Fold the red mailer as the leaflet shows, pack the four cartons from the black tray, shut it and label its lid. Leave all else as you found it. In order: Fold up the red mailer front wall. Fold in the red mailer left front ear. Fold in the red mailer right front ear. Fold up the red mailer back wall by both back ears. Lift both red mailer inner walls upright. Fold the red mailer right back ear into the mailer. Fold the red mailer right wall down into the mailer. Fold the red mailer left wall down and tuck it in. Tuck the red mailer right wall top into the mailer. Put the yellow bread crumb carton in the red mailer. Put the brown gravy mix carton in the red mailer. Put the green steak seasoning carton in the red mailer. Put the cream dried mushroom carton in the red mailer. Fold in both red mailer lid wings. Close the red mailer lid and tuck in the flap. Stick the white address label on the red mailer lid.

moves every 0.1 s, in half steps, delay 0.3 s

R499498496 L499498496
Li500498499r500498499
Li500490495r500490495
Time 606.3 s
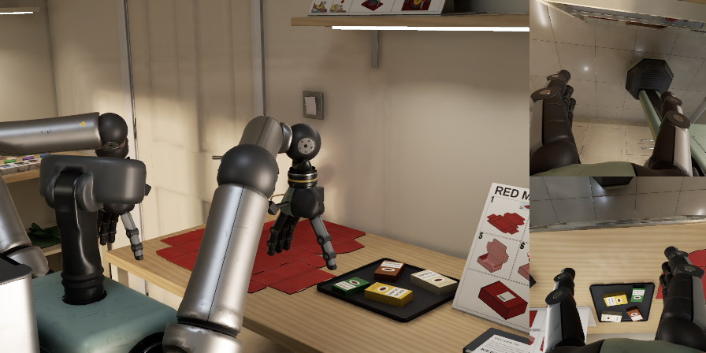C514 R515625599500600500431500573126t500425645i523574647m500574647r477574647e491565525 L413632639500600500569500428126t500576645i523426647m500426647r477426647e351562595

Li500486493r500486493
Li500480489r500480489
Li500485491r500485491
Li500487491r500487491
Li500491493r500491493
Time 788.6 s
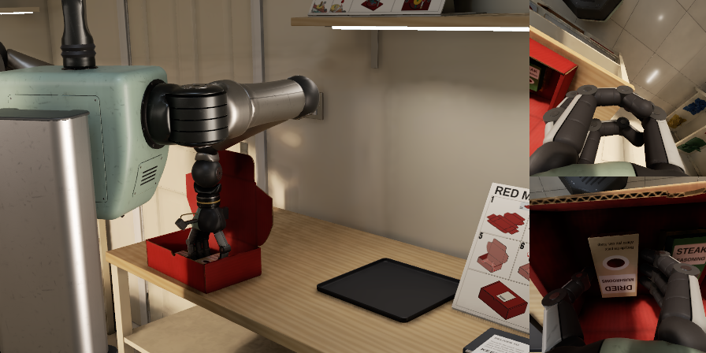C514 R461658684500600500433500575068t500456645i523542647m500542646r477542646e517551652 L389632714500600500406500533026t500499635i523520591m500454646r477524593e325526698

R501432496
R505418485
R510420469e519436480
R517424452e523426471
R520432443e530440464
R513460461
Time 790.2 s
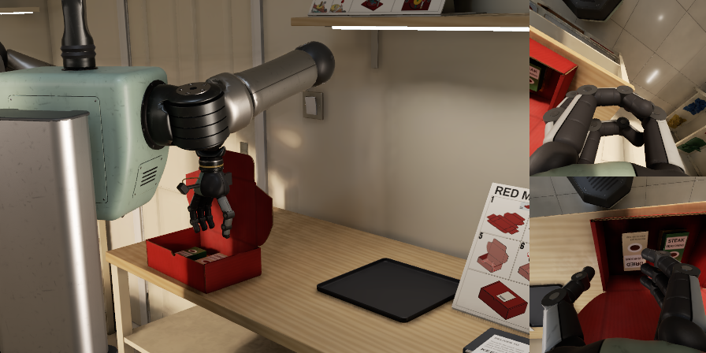C514 R464633673500600500433500575068t500456645i523542647m500542646r477542646e525532643 L389632713500600500406500533026t500499635i523520591m500454646r477524593e325526698

Lt500520512i500487534m500492502r500483536
Lt500547516i500435557m500482502r500430557
Lt500564510i500391536m500477500r500388534
Lt500557501i500399508m500481499r500397506
Lt500541494m500489498r500439485
Li500477488
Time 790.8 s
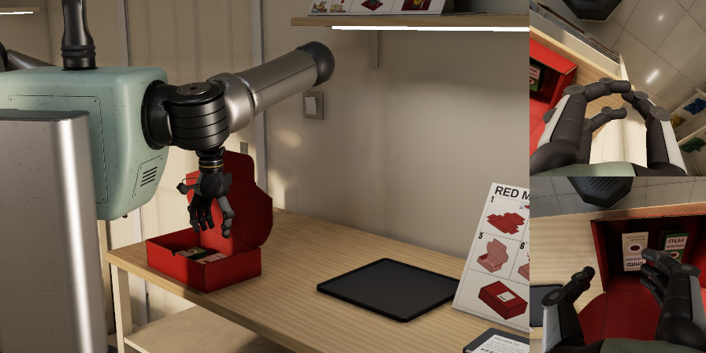C514 R464633673500600500433500575068t500456645i523542647m500542646r477542646e524532644 L389632714500600500406500533080t500535651i523467650m500437648r477467651e325526698

Li500488492r500489492
Li500491494r500490492
Rt500498501i500504501m500502501r500504501 Li500493494r500492493
Rt500491503i500514501m500510502r500516501 Lr500495496
Rt500481503i500536497m500521502r500540495 Li500498498
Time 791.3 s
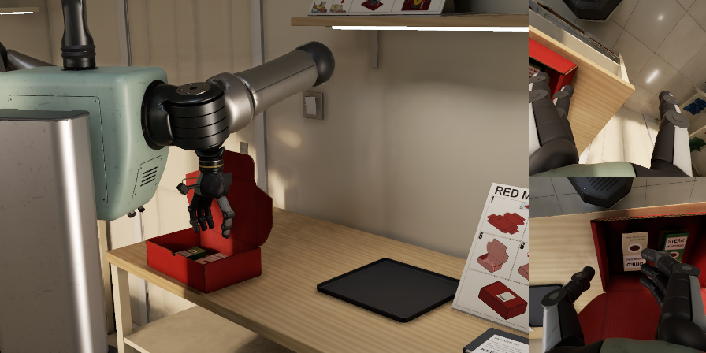C514 R464633673500600500433500575068t500456645i523542647m500542647r477542646e524532644 L389632714500600500406500533126t500575645i523400631m500426647r477401632e325526698

Rt500473500i500546490m500526500r500552485 Li500496496
Rt500479499i500540486m500522498r500538486 Li500496496
Rt500488498i500521488r500521488
Rt500492498i500514489r500510492 Li500496496
Rt500495498 Li500496496
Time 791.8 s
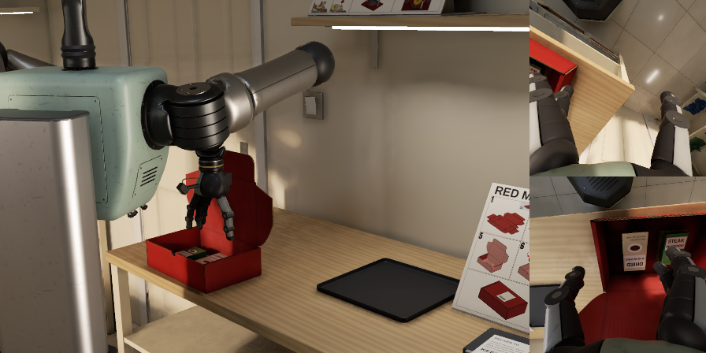C514 R464633673500600500433500575123t500430647i523592638m500571648r477595636e524532644 L389632714500600500406500533126t500575645i523401632m500426647r477397629e325526698

hold
R500494498 L500494498
R500482498e500486500 L500482498e502486502
R500466498e500470500 L501464496i500496496e502470502
R501452496e502458498 L501450496e502460502
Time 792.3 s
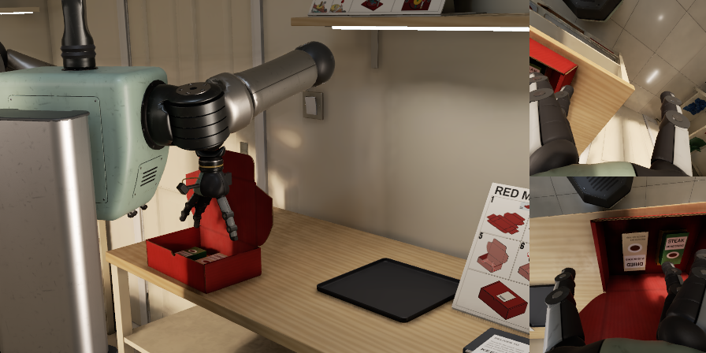C514 R464632673500600500433500575126t500425645i523602629m500574647r477601631e524532643 L389631714500600500406500533126t500575645i523401633m500426647r477397629e325526698

R501452496e502458498 L499450496e502458502
R500456498e500460500 L500456498i500496496e504458501
R500462498e500464502 L500464498e505464503
R500460498e500462502 L500460500e505462503
R500462498e500460502 L500460498i500496496e505460503
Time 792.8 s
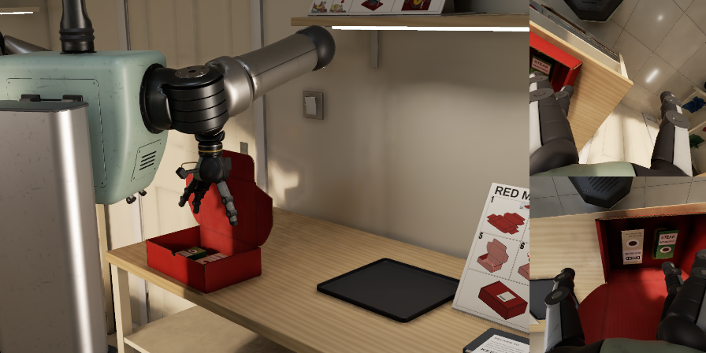C514 R464620673500600500433500575126t500424645i523602629m500574647r477601631e525522643 L389619713500600500406500533126t500575645i523402633m500426647r477397629e325515697

R499470496e498466502 L501470496e507464505
R501486496 L501486496
hold
Li500496496
hold
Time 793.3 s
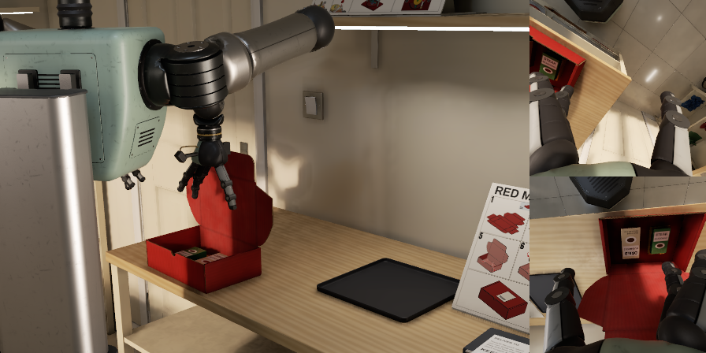C514 R464613673500600500433500575126t500424645i523602629m500574647r477601631e525513644 L389612713500600500406500533126t500575645i523402633m500426647r477397629e325506698

hold
B500501499
Li500496496 B500505492
B500512480
B501521465
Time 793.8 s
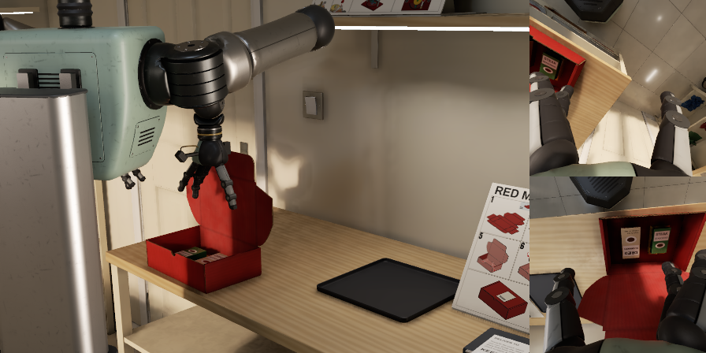C514 R464613673500600500433500575126t500424645i523602629m500574647r477601631e525513643 L389612714500600500406500533126t500575645i523402633m500426647r477397629e325507698

B502530452
Li500496496 B502537441
B502541434
B503543431
B504544428
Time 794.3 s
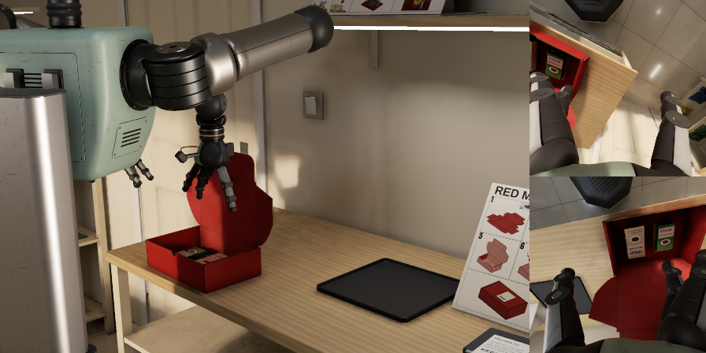C514 R466613668500600500447500585126t500424645i523602629m500574647r477601631e520513630 L398612721500600500413500549126t500575645i523403634m500426647r477397629e331507714

Li500496496 B503542430
B503538436
L501498496 B502534444
B502528454
Li500496497 B501520468
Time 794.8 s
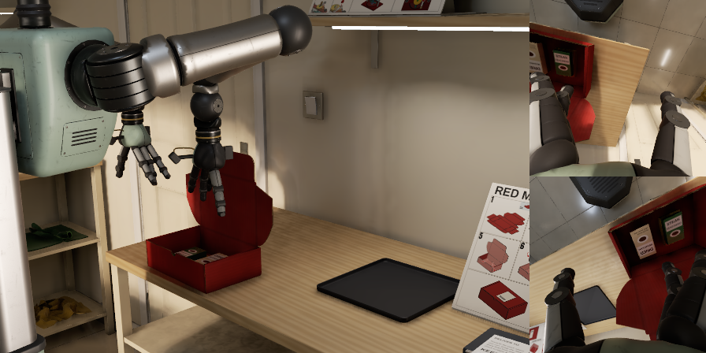C514 R464613661500600500469500595126t500424645i523602629m500574647r477601631e508513610 L412613729500600500427500568126t500575645i523403634m500426647r477397629e347507739

B500511482
hold
Li500496496
hold
Li500496497
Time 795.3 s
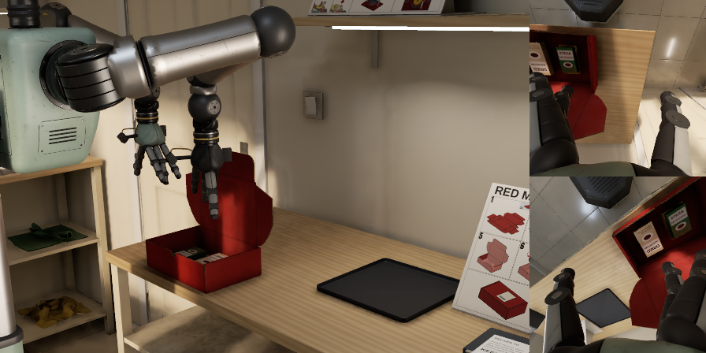C514 R464613658500600500479500598126t500424645i523602629m500574647r477601631e502513602 L418613731500600500435500576126t500575645i523401632m500426647r477397629e356506748

Li500498498
Li500496497
hold
Li500499499
hold
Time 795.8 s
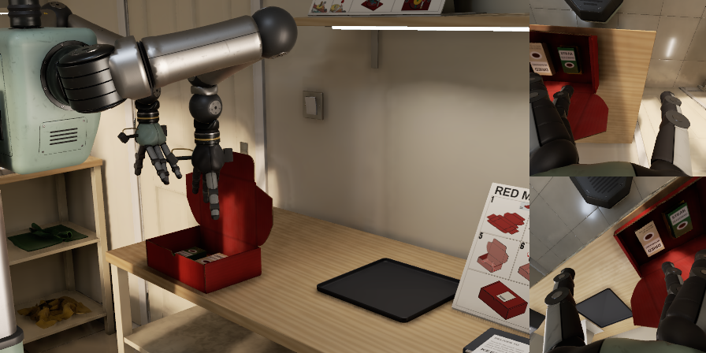C514 R464613658500600500479500598126t500424645i523602629m500574647r477601631e502513602 L418613730500600500435500576126t500575645i523398630m500426647r477397629e355507748

Li500499499
R505498495506490499500t500503500m500497500 L498498500501508496500t500497500m500503500
R518498490515468495500t500507500m500494500 L495500507499524486500t500494500i500498498m500507500
R528498486520454490500t500510500m500491500 L494500509500538478500t500491500m500509500
R531498484524448489500t500511500m500490500 L492498510501542473500t500490500m500510500e417538512
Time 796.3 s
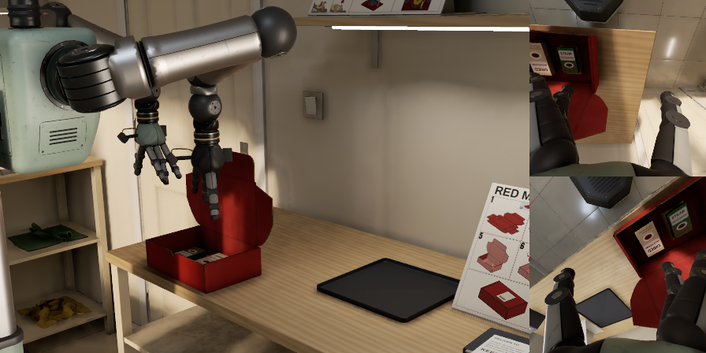C514 R465613658500600501476499597126t500425645i523602629m500573647r477601631e502513601 L418613731501600500436501577126t500575645i523399631m500427647r477397629e354507748

R531498484525446491500t500509500m500490500 L492498512501542473500t500490500m500510500
R533498483524446489500t500508499m500490499 L492500514499542474500t500492500m500511500
R534498485524448489500t500506499m500490499e505516401 L496500513499542474500t500494499m500511500
R534500485525448491500t500506500m500490500 L496500511499542476500t500494499m500511500
R536500485525446491500t500507500m500489500 L494500513501544473500t500494499m500511500e435538490
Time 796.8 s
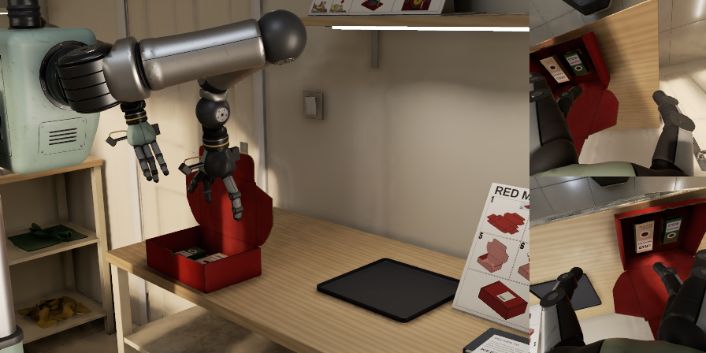C514 R473613655504597524433484573101t500439645i523602629m500558647r477601631e506516579 L417613735524597496471511595101t500561646i523400631m500443647r477397629e333515750

R535500483524446489500t500508500m500489500 L494500513501544473500t500493500m500511500e439540489
R534498485524446489500t500508500m500488500 L492502514499542474500t500492500m500512500e451530487
R534500487524446489500t500508500m500488500 L494500513499542474500t500491500m500512500e465520488
R536500487524446489500t500508500m500488500 L495500515501542475500t500491500m500512500e478516492
R536498487524446489500t500509500m500488500 L495500515499542476500t500491500m500512500e487512496
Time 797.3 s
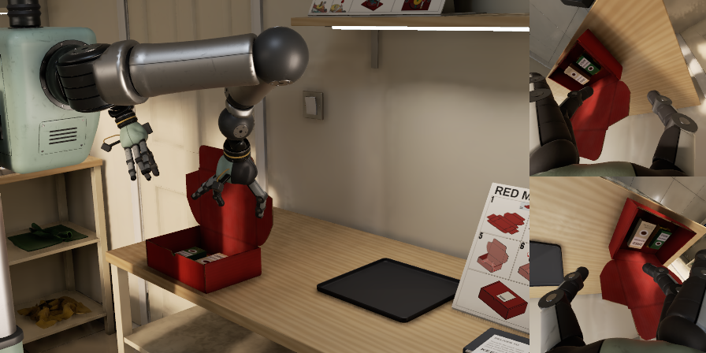C514 R483613652494589545406480527075t500448645i523602629m500542647r477601631e504523551 L416613738542589482514513598075t500553645i523400631m500459647r477397629e315524747

R536500487524446489500t500509500m500489500 L495502515499542474500t500491500m500511500e497508496
R534502487524446489500t500509500m500495500 L495502515499542474500t500491500m500506500e502510502
R535500489524448489500t500510500m500495500 L499500516501538475500t500490500m500504500e513510504
R537498489524448489500t500511500 L508500519500534478500t500489500e528508509
R538498499521454492500t500512500m500498500 L520498521501528484500t500488500
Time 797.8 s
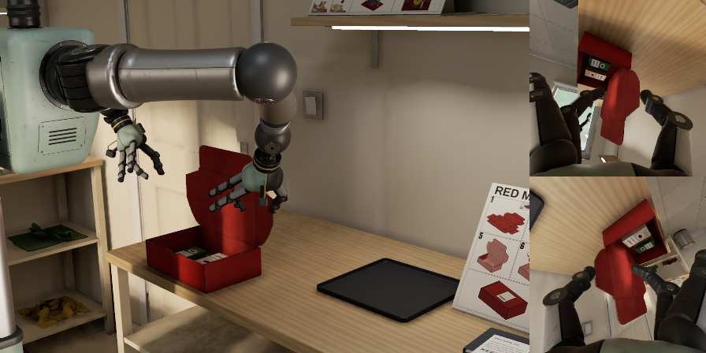C514 R493613649476579557404490474048t500459645i523602629m500526647r477601631e499527538 L415613743551578464553505585047t500541645i523400631m500475647r477397629e311527746

R541498514517464493500t500502499m500497499 L536496526500518490500t500497499m500505498
R543496534511476496500t500504499i500497502m500492498r500499500 L548494529499508494500t500489497i500500499m500518494r500503502
R547494552504488497500t500503500i500501500m500500501r500501499 L556494528t500497500i500498498m500499500r500501500
R536496562t500505500m500502501r500502498 L556498518t500499500m500497501r500499499
R515502564 L551504500502500500500t500499501i500497498m500490503
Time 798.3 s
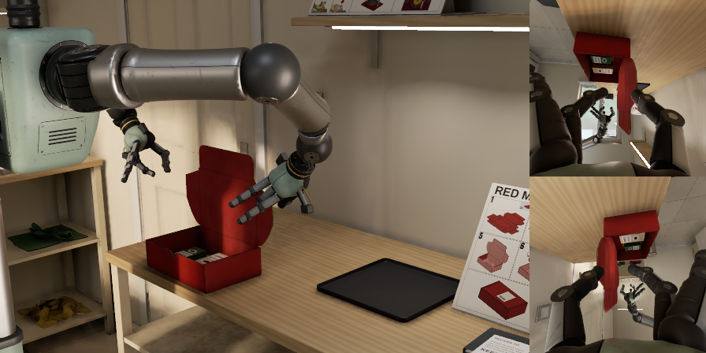C514 R505612653459570558421504439031t500470645i523601630m500519646r477600632e502527546 L424613750552570452570496571023t500527644i523401633m500486644r477399631e322527750

R498504551t500503500r500504496 L539504488
R496500521 L516500489i500496497
R496498501
hold
R497498496502500500500 L498498498
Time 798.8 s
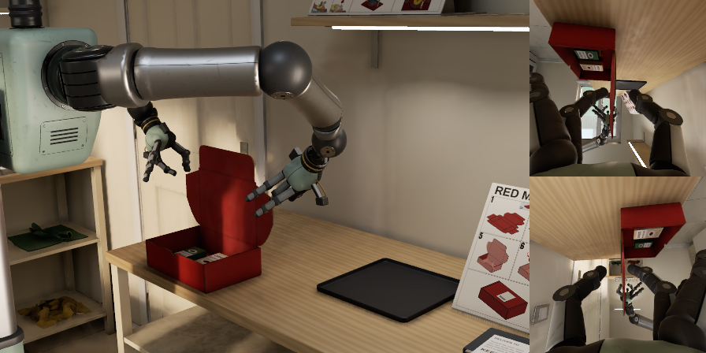C514 R508613666459571557421504438030t500475645i523603629m500522647r477600632e506527560 L435614751552571452571496571030t500525645i523398630m500477647r477397629e333528752

hold
hold
R500498500 Li500498498
R496498501t500501500m500498500r500503497 L499498496t500499500m500502500
R483500507500504500500t500504500m500496500 L506500487500498500500t500496500i500499499m500504500
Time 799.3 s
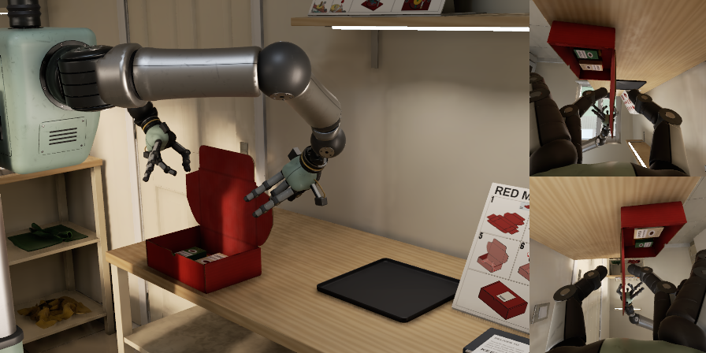C514 R508613666459571558421504438029t500475645i523603629m500523647r477600632e506528560 L435614751552571452571495571030t500525645i523399631m500477647r477397629e333528752

R470504516500508500500t500503499i500499501m500494498r500503498 L515504475t500494498m500510497r500502502
R469506520500508500500t500501500i500500501m500499500r500504497 L517508472500498498500t500499500i500498498m500501500r500501500
R473510519500506500500m500499500e503504516 L514512479t500500501i500498498m500501500
R479512518t500503499i500499501m500496499r500501499 L513512483t500492498i500500499m500511496r500502501
R483510520t500500501i500499500m500500501r500501499 L513510483t500500501i500498498m500499500r500498498
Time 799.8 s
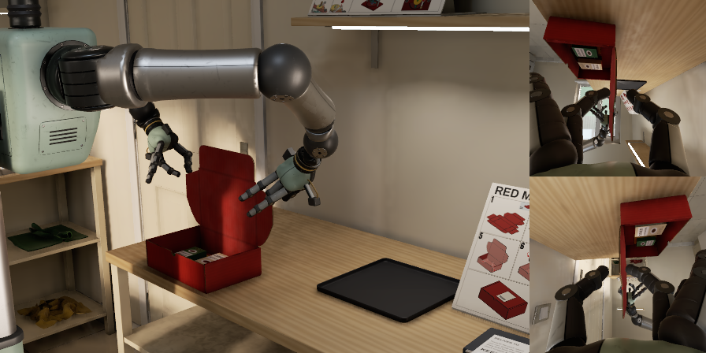C514 R504614669461571559419504442022t500478644i523603629m500518646r477601631e506529560 L437615747553570453570495572020t500521644i523399631m500483645r477398629e334529752

R485512517t500501500m500499500 L513510481t500500501i500496496m500497501
R485510515i500503497m500502501 L513508481t500502501i500496496r500496496
R487506509t500501500i500504496r500502498 L506504489
Ri500504496 L501500494i500496496r500496496
Ri500504496m500501500 Li500496496r500493494
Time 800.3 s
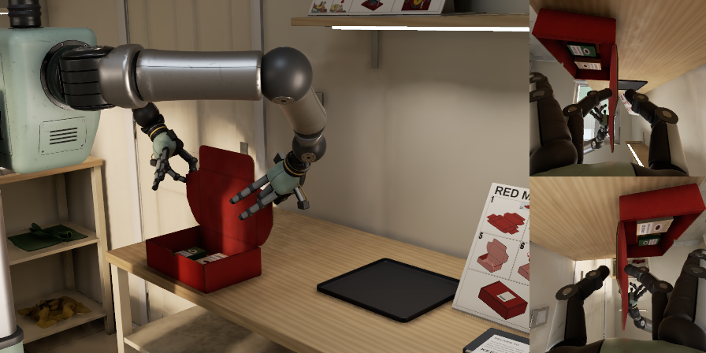C514 R499618674462571560418504443021t500478645i523599632m500518647r477601631e507530564 L441618743553570453569495572020t500520645i523401632m500482646r477402633e337531752

Rr500503497 Li500496496
Ri500504496 Lr500496496
Lr500499499
hold
R500498500 L500498498i500496496r500497497
